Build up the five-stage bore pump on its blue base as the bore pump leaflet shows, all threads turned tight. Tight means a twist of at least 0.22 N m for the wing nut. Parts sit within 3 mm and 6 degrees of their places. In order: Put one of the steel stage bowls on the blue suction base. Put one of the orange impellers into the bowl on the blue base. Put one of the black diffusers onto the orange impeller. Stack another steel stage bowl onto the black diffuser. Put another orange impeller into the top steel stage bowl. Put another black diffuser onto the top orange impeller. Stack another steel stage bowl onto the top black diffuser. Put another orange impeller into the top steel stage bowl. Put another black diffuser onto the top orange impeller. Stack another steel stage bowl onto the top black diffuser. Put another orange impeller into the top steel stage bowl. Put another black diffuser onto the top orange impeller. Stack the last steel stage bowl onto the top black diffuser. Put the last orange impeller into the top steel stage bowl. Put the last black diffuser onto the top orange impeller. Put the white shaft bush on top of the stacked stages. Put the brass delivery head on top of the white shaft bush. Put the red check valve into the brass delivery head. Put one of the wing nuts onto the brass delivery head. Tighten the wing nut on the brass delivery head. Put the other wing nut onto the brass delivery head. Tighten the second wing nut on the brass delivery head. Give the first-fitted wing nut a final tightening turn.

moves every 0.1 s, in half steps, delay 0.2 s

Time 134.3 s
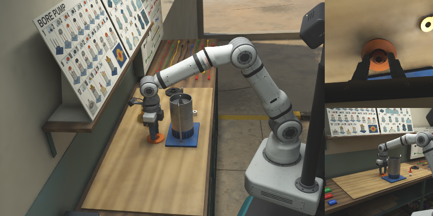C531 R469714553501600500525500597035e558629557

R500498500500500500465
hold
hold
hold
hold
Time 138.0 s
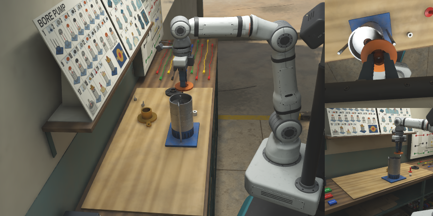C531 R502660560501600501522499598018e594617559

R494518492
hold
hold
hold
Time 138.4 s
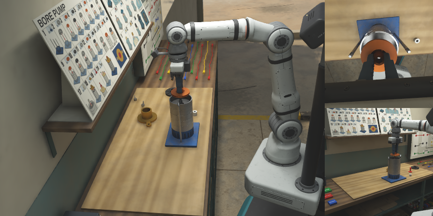C531 R498663555500600500516499599018e591618558

R498514501
R498528501
R498536501
R500538500
R500540500499500498500
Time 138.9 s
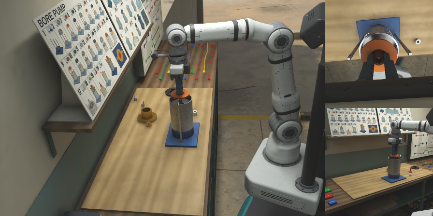C531 R498666555500600500516500599018e591618559

R500540500
R497538500500500497500
R497540500501500494500
R497530500
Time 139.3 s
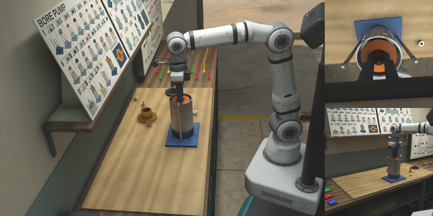C531 R498673555501600500516500599018e591617559

hold
R497524500
hold
R497522500
R497512500500500500500
R500500500500500503512
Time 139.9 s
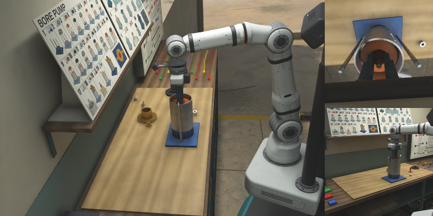C531 R498676555502600500516499599018e590618559

R500498500
hold
hold
R500494500
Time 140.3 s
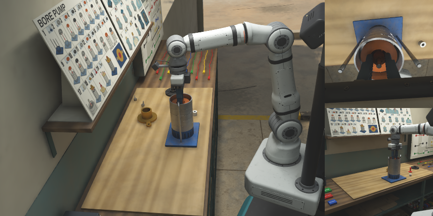C531 R498676555501600500516500599027e591618559

R500478500
R500458503
R497442515501506502500
R495440532501512504517
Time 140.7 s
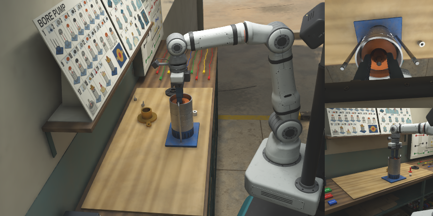C531 R498673555501600500516500599030e591618559

R495456556501520507500
R494476575503528510500
R493500583505534512500
R493518583506536513500
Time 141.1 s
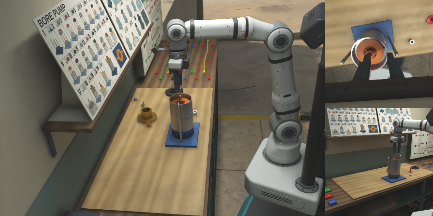C531 R497662564497600501527500596036e591617559

R494528580509534514500
R495532579509534514500
R495534576510534515500
R497534578513532515500
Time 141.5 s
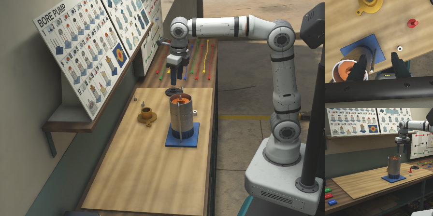C531 R496666581488599507550499587047e594617561

R497536578514532514500
R496540581514532514500
R495544585516530516500
R496544589518528516500
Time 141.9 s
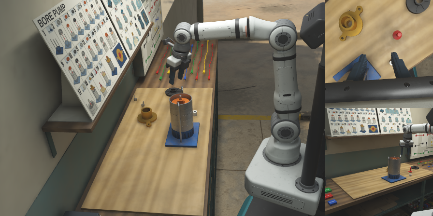C531 R495674598481596519569499572047e596617562

R495546595523526515500
R495550598523524515500
R493552599521520513500
R493552599521516513500
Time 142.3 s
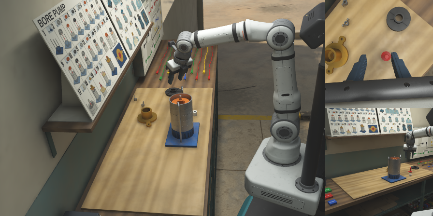C531 R494683617476590536582499557047e595617563

R490556599520508512500
R492558594518504509500
R492558584516498507500
R492556572512496505500
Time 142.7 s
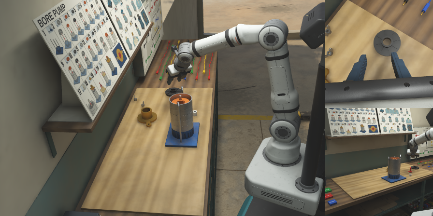C531 R493695638472582551587500549047e590618568

R491548549508496504500
R492540528
R496522511
hold
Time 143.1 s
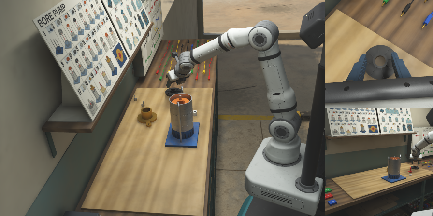C531 R491706651469577556586499550047e582620574

hold
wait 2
R500508500
R500516500
R500520500
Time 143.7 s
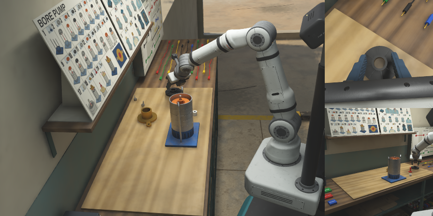C531 R491708652469577556586499550047e581621575

R500518500
hold
R500504500
hold
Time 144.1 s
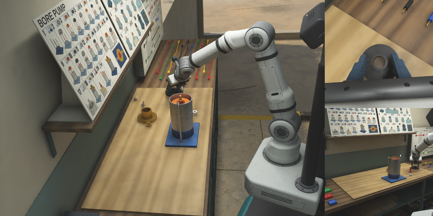C531 R491711652468577556586499550047e579622576

R500500500500500500460
R500500500500500500460
R500500500500500500460
hold
R500498500500500500462
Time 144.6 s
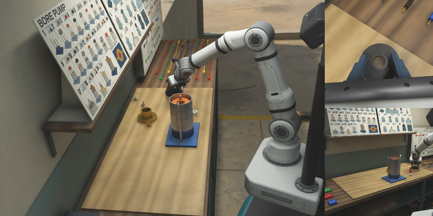C531 R491712652469577556586499550042e579622576

hold
R500488497
R500472497
R501452486
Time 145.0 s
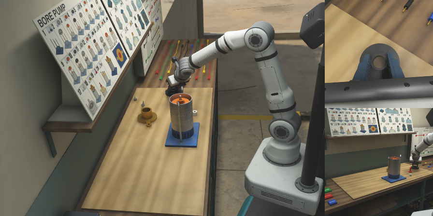C531 R491712652469577556586499550032e579622576

R503436466
R504422445
R505418434
R506420428
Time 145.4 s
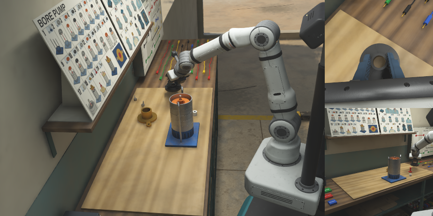C531 R491701647469577556586499550032e584620573

R506422425
R506422425
R505422424
R506424422
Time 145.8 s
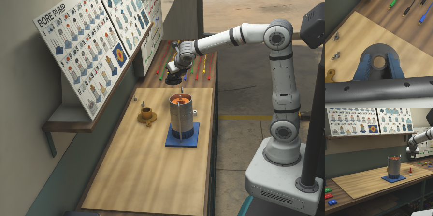C531 R492684632469576556586499550032e594617565

R506428420
R507434414
R506440410500498500500
R505450405
